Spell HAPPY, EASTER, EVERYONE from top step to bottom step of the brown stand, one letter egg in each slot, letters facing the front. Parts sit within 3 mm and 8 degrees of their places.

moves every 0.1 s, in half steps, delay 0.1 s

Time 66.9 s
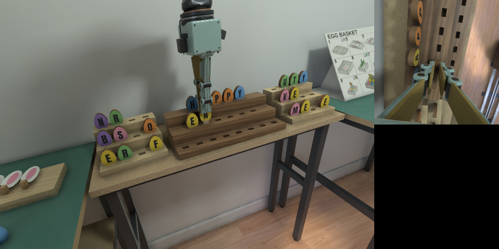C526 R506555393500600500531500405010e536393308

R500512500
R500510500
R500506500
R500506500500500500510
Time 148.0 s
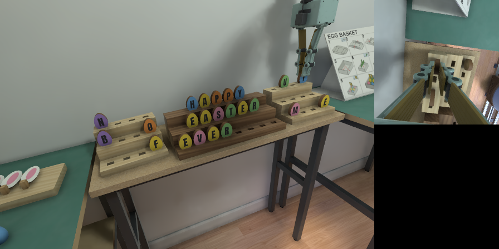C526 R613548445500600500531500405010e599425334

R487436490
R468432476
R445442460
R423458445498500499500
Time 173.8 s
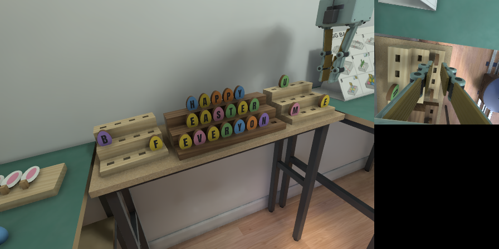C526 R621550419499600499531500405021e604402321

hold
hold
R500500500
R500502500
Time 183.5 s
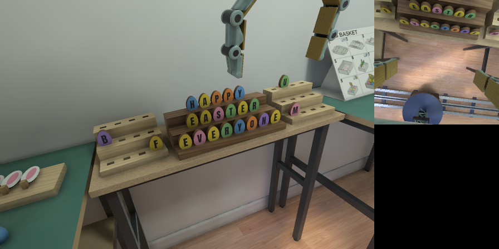C526 R540520345496599515595499532176e562347257

hold
hold
hold
hold
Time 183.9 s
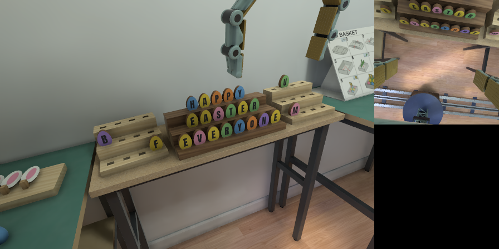C526 R540520345496599515595499531176e562347258

hold
hold
hold
hold
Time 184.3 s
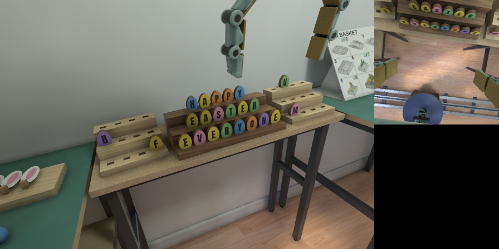C526 R540520345496599515595499531176e563347258

done
